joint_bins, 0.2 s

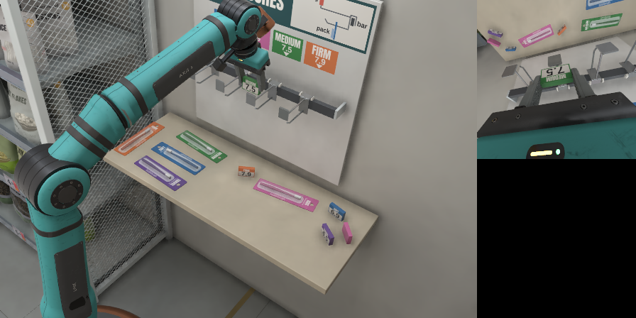R joints -8 0 73 3 88 -9, 689 103 425, 32 11 -94, -31 95 0, 55. Camera -11 -777 1111, 46 60 -65, 82 -58 4

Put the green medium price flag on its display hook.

128 127 133 128 125 128 119
